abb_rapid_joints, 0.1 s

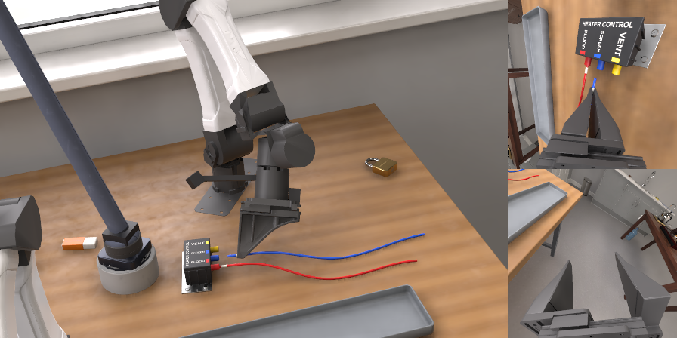R joints -63 6 134 62 23 27, 284 -376 120, 76 55 -36, 64 -49 60, 75. L joints 36 -21 155 17 64 65, 178 76 32, 9 -61 -79, -34 73 -60, 3. Camera 684 -936 912, -35 77 -54, 93 36 -9
T_ROB_R: MoveAbsJ [-62.8,6.2,134.0,61.6,22.5,26.8], vmax, fine, tool0;
T_ROB_R: g_MoveTo 75.0;
T_ROB_L: MoveAbsJ [36.4,-20.8,154.8,17.4,64.1,65.0], vmax, fine, tool0;
T_ROB_L: g_MoveTo 2.9;

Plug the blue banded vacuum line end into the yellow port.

T_ROB_L: MoveAbsJ [35.2,-19.2,153.6,18.1,62.4,63.3], vmax, fine, tool0;
T_ROB_L: g_MoveTo 0.0;
